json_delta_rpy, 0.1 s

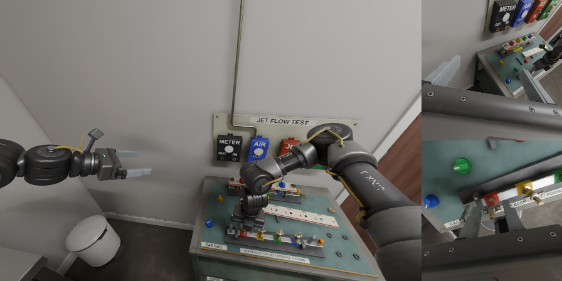R 405 -190 95, 0 0 -100, -38 -93 0, 41. L 535 181 387, 48 -73 -49, -83 -56 1, 110. Base. Camera 138 -12 717, 83 -11 -55, -14 -99 0

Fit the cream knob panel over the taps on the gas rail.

{"right": {"position": {"x": 0.1, "y": 0.1, "z": 6.4}}}
